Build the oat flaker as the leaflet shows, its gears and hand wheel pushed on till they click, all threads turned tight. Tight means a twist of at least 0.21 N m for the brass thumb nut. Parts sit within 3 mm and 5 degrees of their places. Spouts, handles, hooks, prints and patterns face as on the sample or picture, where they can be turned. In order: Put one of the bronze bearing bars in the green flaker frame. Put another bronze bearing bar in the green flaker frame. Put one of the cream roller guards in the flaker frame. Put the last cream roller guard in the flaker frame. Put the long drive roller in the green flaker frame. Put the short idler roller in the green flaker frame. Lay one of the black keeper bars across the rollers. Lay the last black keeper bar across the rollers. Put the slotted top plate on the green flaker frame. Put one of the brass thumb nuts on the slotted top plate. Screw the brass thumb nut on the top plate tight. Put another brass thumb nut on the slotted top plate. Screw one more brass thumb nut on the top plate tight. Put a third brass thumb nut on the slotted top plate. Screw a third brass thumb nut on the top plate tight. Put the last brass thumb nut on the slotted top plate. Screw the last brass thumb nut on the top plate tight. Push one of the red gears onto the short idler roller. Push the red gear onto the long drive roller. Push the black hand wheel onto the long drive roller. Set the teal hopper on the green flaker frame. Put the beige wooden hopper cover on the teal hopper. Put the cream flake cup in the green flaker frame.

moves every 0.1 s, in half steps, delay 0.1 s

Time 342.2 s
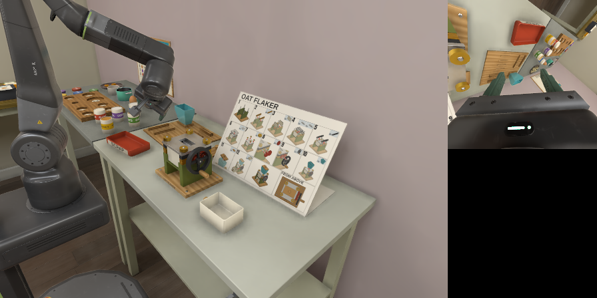C528 R440584488471568567413452511076e387483435

R522506604498458464500
R524510602498458466500
R526512600498458470500
R526514600498458472500
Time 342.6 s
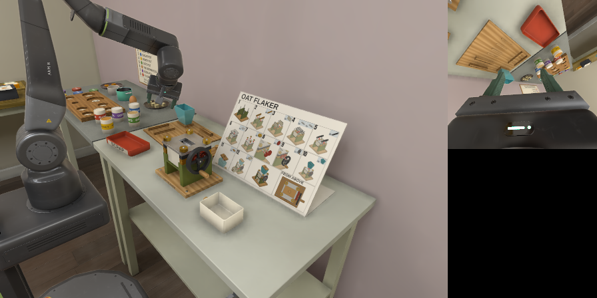C528 R445585511470577556405477480076e395486446

R526514600498460474500
R526516600499464478500
R526518598499468482500
R526520596499470484500
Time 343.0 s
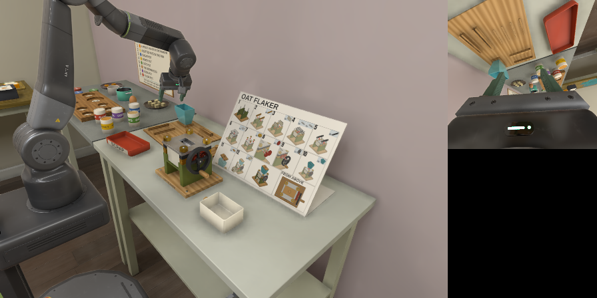C528 R451589533469584545412493453076e404492462

R526522596501474488500
R526526596500484492500
R524528596500494496500
R520532595
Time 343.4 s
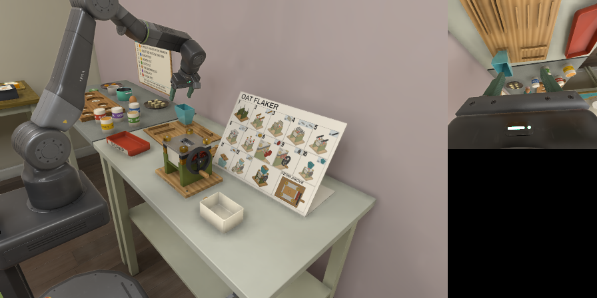C528 R457595555469587539421499439076e413503479

R516538593
R509546581
R500550564
R496540540
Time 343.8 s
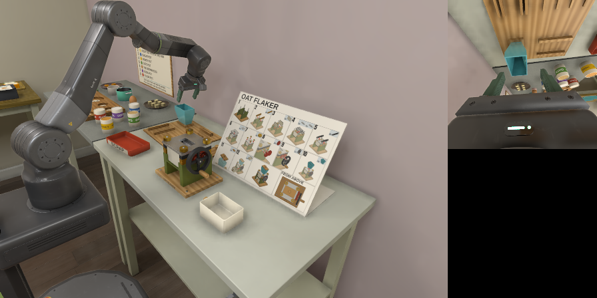C528 R460604575469587539421499439076e418515493

R493526520
R494512504
hold
hold
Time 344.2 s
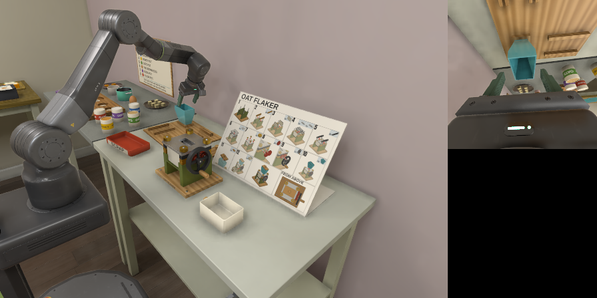C528 R459610579469587539421499439076e418517495

hold
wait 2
R500496496
hold
R500498496
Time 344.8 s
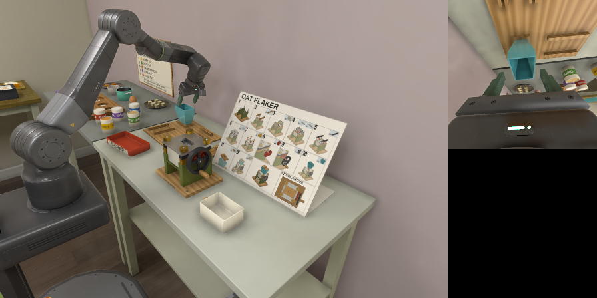C528 R459609579469587539421499439076e418517495

hold
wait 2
R494508504
R487520509
R485528513
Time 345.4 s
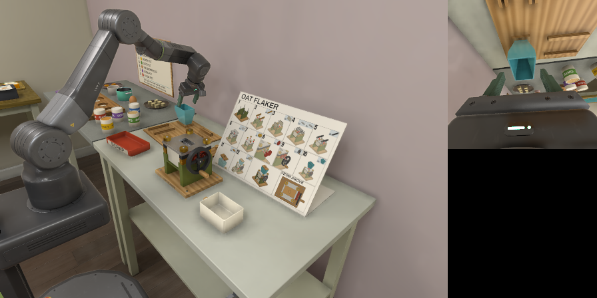C528 R458611579469587539421499439076e418518496

R485528513
R487524511
R492518507
R496508502
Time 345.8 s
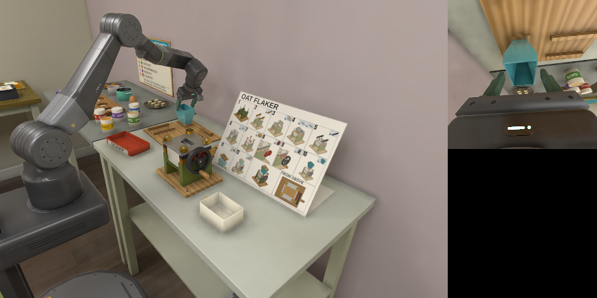C528 R455617582469587539421499439076e418521499

hold
hold
R500498498500500500479
hold
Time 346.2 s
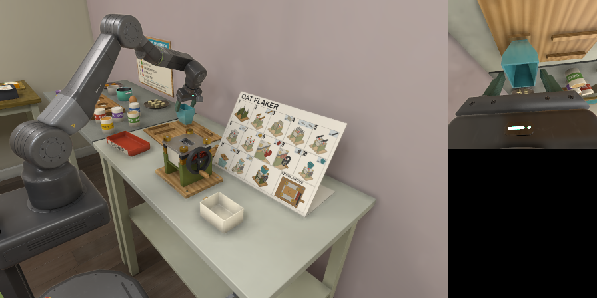C528 R455618583469587539421499439076e418521499

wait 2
R498498498500500500496
hold
R498498496502500500495
hold
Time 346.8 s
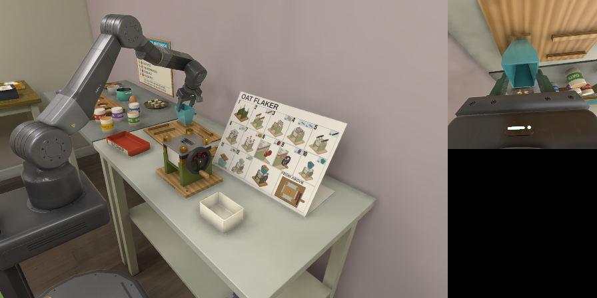C528 R455618583469587539421499439058e418521499

R500498498500500500500
hold
hold
R500486498
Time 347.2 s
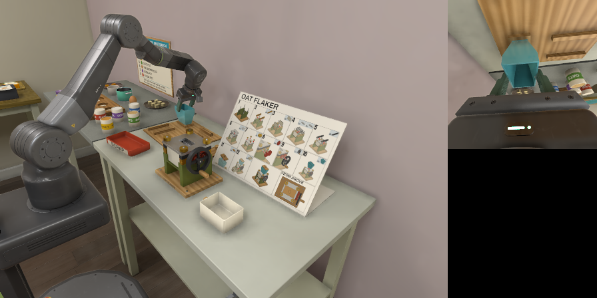C528 R455618583469587539421499439058e418521499

R500474496
R501464490
R503458480
R509452456
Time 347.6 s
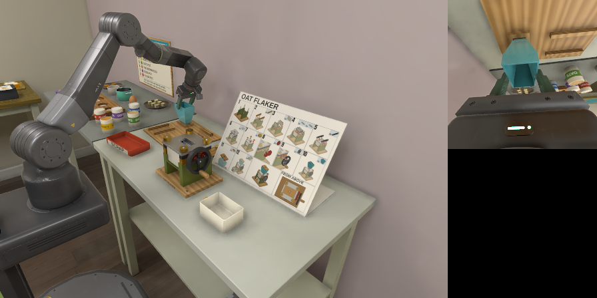C528 R455612581469587540421500439058e416517496

R512450433500498500500
R513446417
R514446409
R512448405
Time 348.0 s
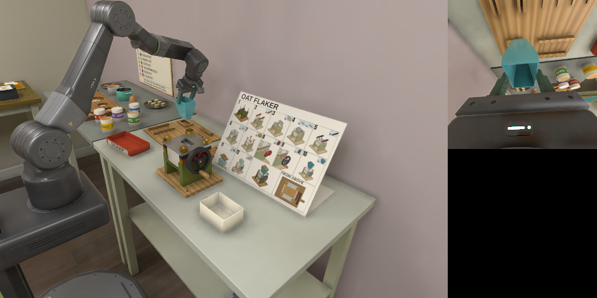C528 R458601567469586540421500439058e415507484

R510452402500498500500
R510454400
R510456400498498500500
R508458398
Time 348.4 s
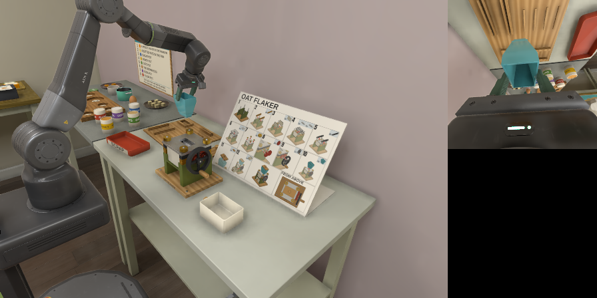C528 R461591545469586540422500438058e411497469

R508462398500498500500
R508464398
R508466396498498500500
R508470396498498500500
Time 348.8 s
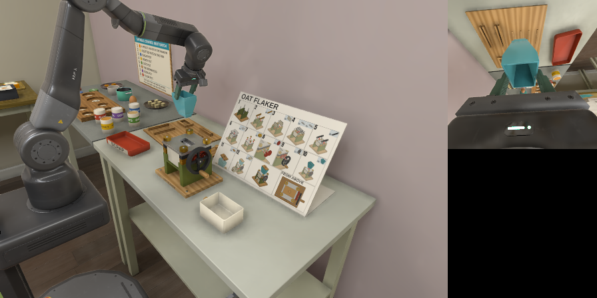C528 R463583523469586539422500437058e407491456

R510472396
R512476395500498502500
R513480393
R514482395498498500500
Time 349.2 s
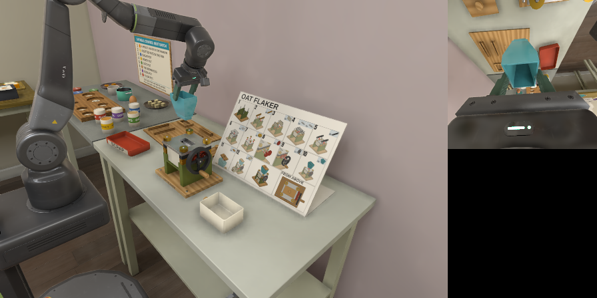C528 R465577499467586539423500436058e404488446

R514486395
R516492395500498500500
R518500397500498500500
R517512415
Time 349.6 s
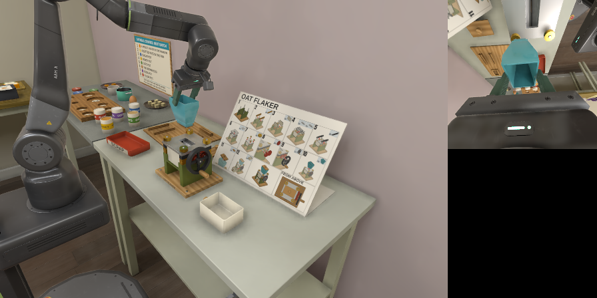C528 R469575476467586539424500435058e403487439

R512524439
R506528466
R503526488
R500514500
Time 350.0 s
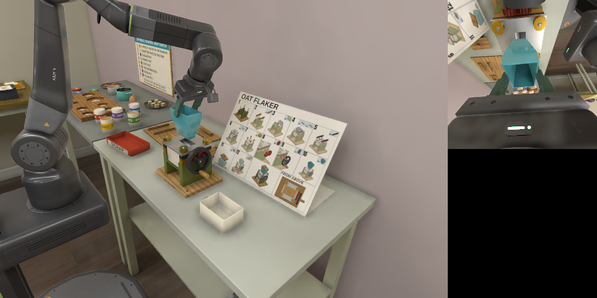C528 R471580465467586538424499435058e407488437

R498504502
hold
hold
hold
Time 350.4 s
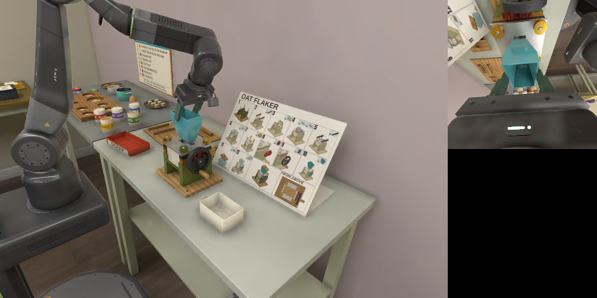C528 R471581465467586538424499435058e407488438

hold
hold
R496500502
hold
R498498502
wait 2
R498500500
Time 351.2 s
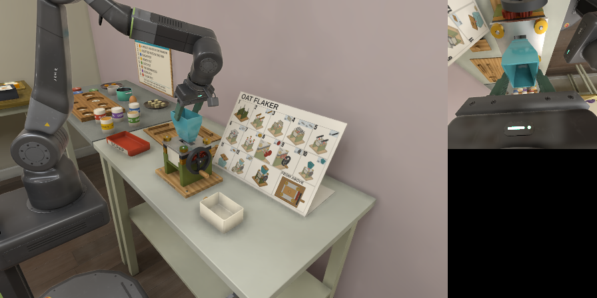C528 R471581465467586538424499435058e407488438

R496502500
R496504502
R496506502
R498508500
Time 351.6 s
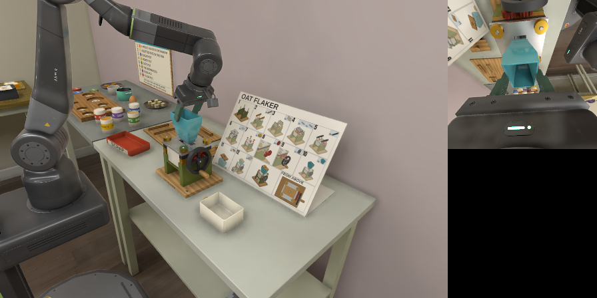C528 R471583465467586538424499435058e408488438

R498508500
R498506500
R498506500
R498508500
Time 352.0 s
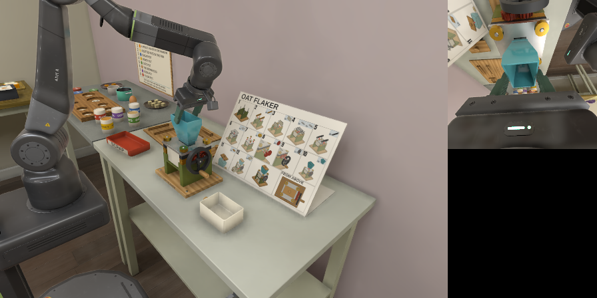C528 R471584465467586538424499435058e408489438

R498508500
R498508500
R498506500
R498504500
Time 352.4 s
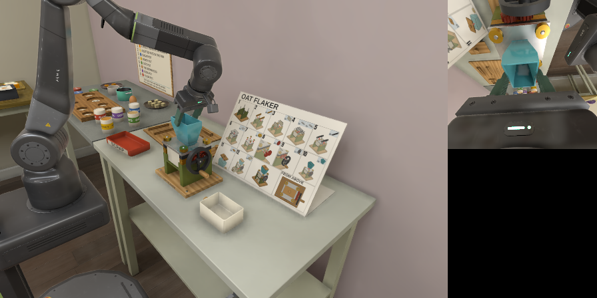C528 R471587465467586538424499435058e409489438

R498502500
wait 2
R498498500500500500510
R498498500500500500509
hold
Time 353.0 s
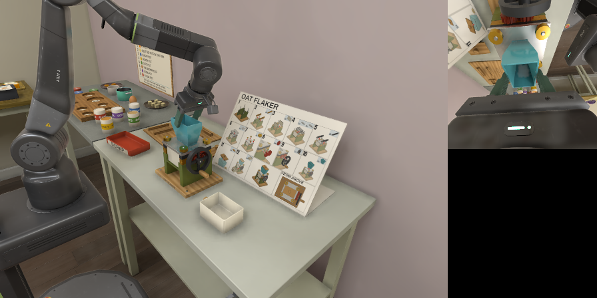C528 R471587465467586538424499435058e410489438

hold
hold
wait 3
R498486500
R498472502
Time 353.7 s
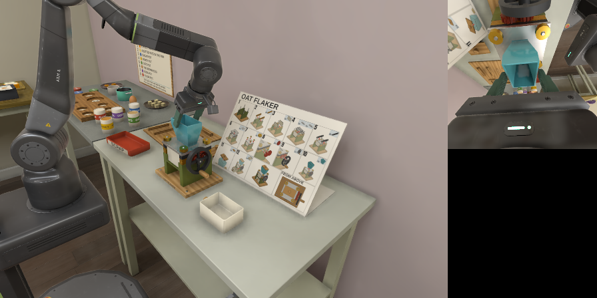C528 R471587465467586538424499435067e409489438

R500458506500500498500
R505452514498498496500
R518464535495494490500
R531482558493490482500
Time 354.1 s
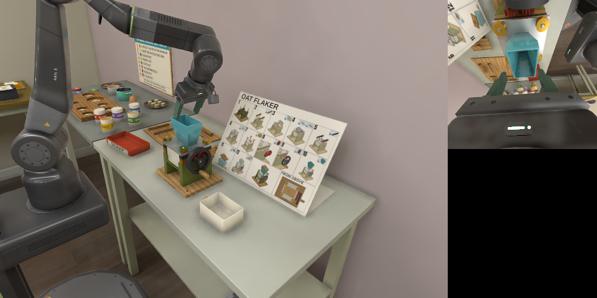C528 R473578468469588537425500434067e406488439

R538506570491486477500
R540522573488484473474
R538532568486482471500
R534536562486480471500
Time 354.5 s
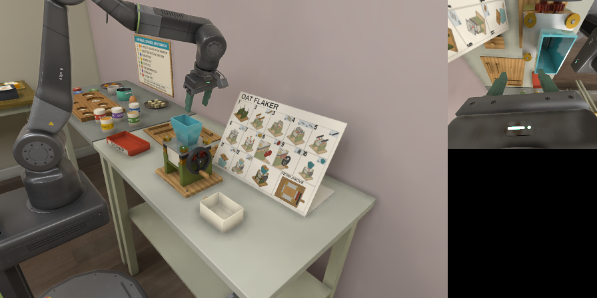C528 R481580483482595526433507426067e409490447

R531544556484480473500
R525548552484482473500
R521552547484482473500
R517556545482480473500
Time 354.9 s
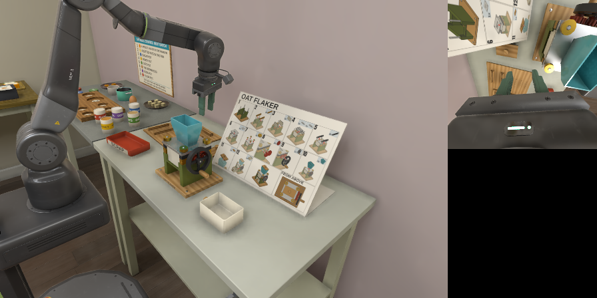C528 R488590495499599512447510416041e412493457

R515564543482480475500
R515572543481482477500
R514580541479482479500
R512584541481484481500
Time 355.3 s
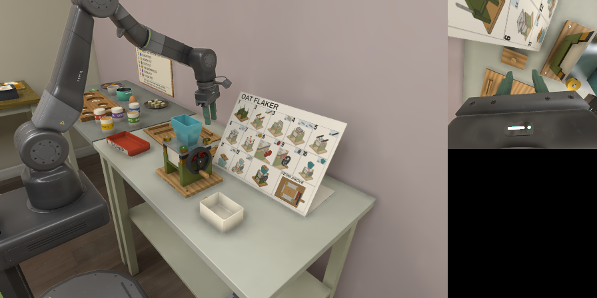C528 R492605505516599498461504408041e416499469

R510584535489490485500
R510578527495496492500
R509558513498498498500
R506536502
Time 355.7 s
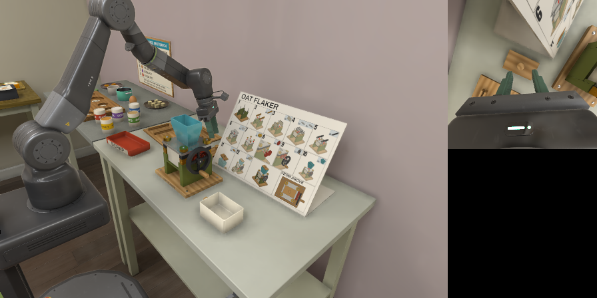C528 R495624513524597491468499405041e422508480

R502514496
hold
hold
hold
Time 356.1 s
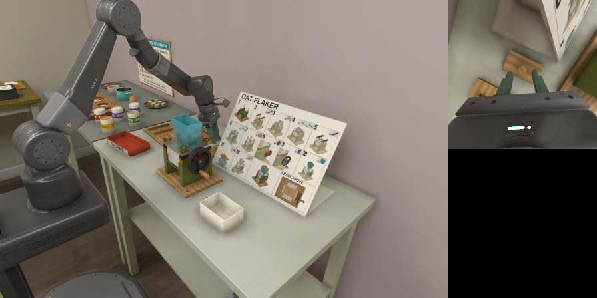C528 R496627513524597491468500405041e423509480

hold
hold
R500498498
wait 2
R498498498
hold
R498500498
R500510498
R504520496
R506526496
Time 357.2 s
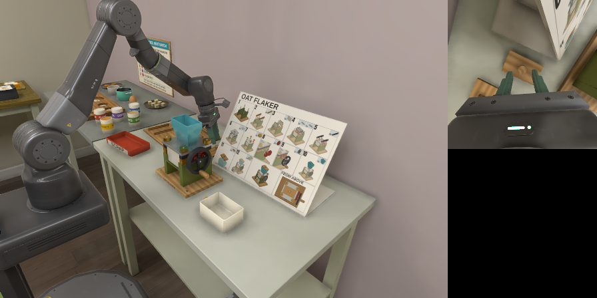C528 R496628512524597491468500405041e424510481

R506528494
R504524496
R504518496
hold
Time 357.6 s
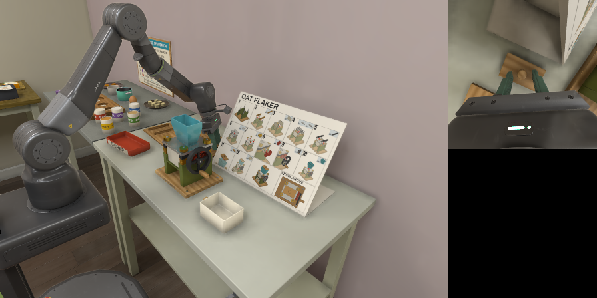C528 R497634512524597491468500405041e427513483

hold
R498498500502500500460
hold
hold
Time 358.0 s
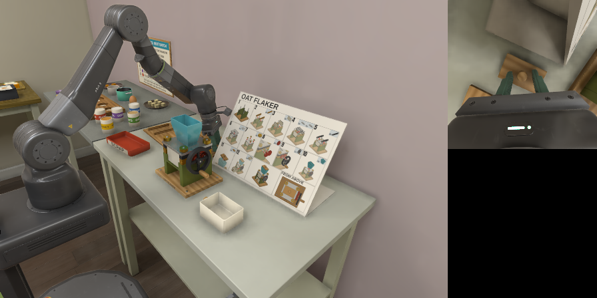C528 R498635512524597492468500405039e427513483

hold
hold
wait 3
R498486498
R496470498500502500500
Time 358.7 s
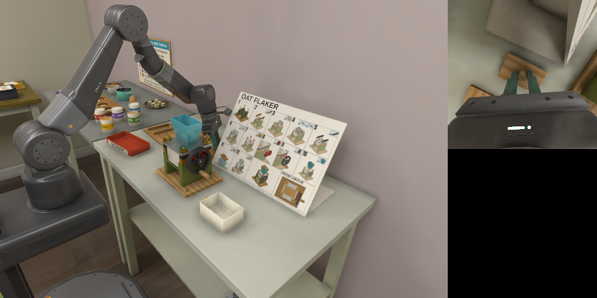C528 R498634512524597492468500405020e427513482

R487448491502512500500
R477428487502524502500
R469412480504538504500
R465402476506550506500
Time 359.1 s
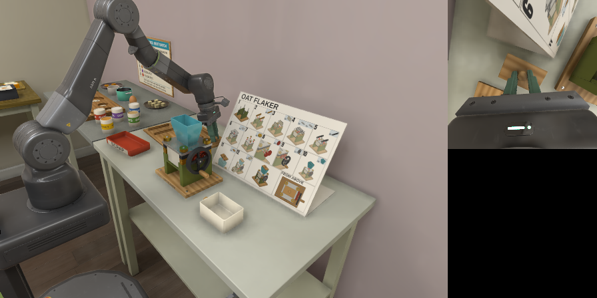C528 R493619509521597490452501412021e420505476

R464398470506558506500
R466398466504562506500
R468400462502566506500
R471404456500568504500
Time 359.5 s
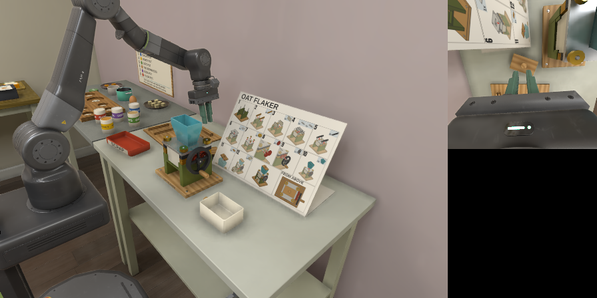C528 R486597502511598486418501443000e411496466

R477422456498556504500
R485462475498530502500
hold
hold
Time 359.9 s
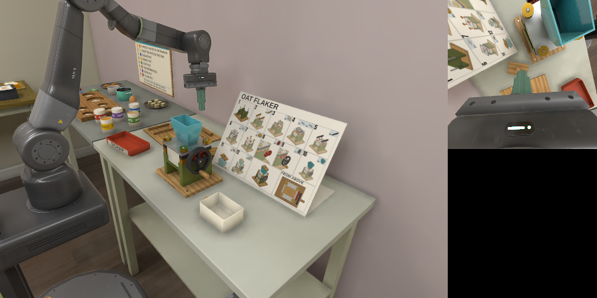C528 R483587496506598483406500467000e407493462

R500498498
R498498498500500500540
R498506500
R500514504502500500500
R501532510504500500500
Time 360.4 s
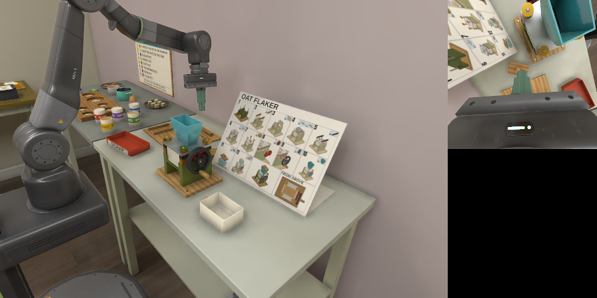C528 R483588497506598483406500467013e408493462

R503550516506500502500
R505568522510500503500
R506582526514500503500
R506588526514500505500
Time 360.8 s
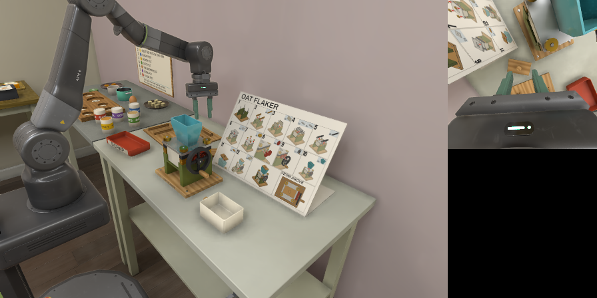C528 R484601501504599488406500467040e414498467

R507588524514500505500
R505582520514500503500
R501572512510500503500
R498554506506500502500
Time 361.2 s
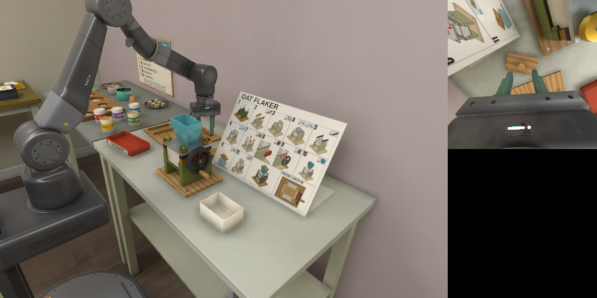C528 R486620506501600498406500467040e422505473

R498536502
R498518498
hold
hold
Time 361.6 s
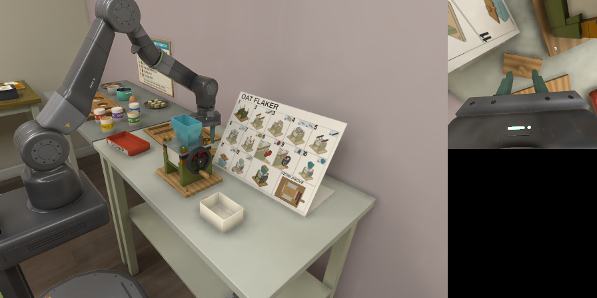C528 R486627507500600500406500467040e424507475

R500500500
R500508500
R500518500
R500524500
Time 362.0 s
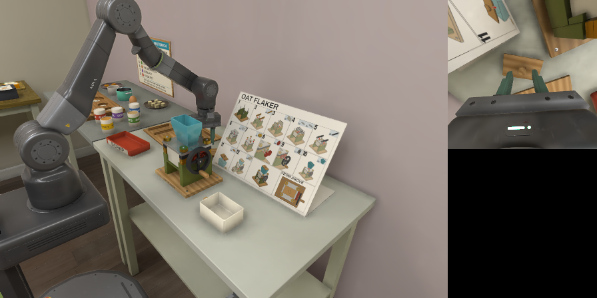C528 R486630507500600500406500467040e425508476

R498528500
R498526500
R498518500
hold
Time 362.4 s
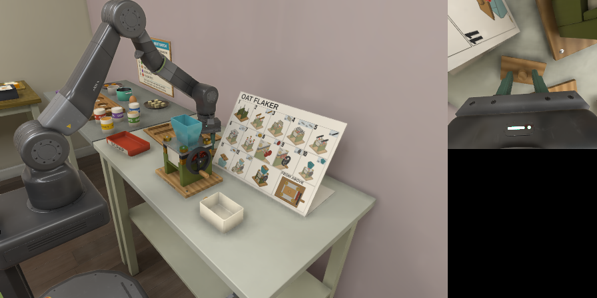C528 R486635507500600500406500467040e428511478

R498500498
R498500498502500500460
hold
hold
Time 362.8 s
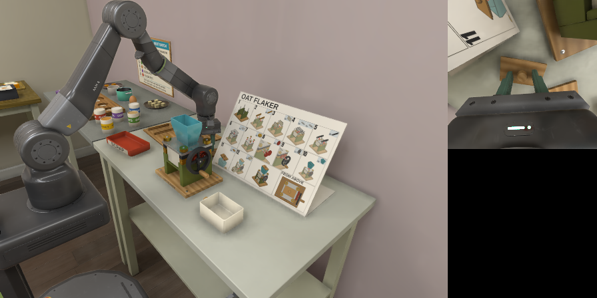C528 R486636507500600500406500467040e428511478

hold
hold
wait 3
R500486500
R500472498
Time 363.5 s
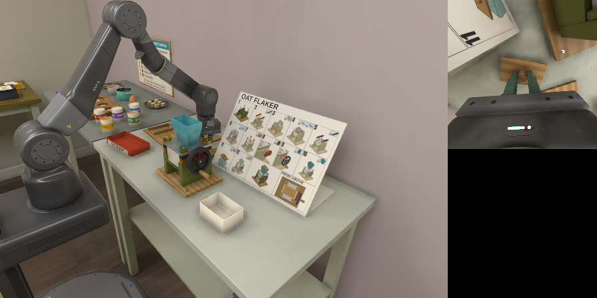C528 R486635507500600500406500467020e427510477

R498452498
R498432496500502500500
R496416492500506500500
R497406488500512500500
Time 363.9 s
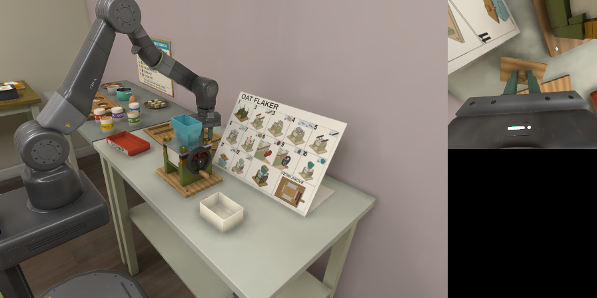C528 R486623507500600501405500468020e422504472

R497404484500522500500
R497410480500530500500
R497418478498534500500
R499426476498534500500
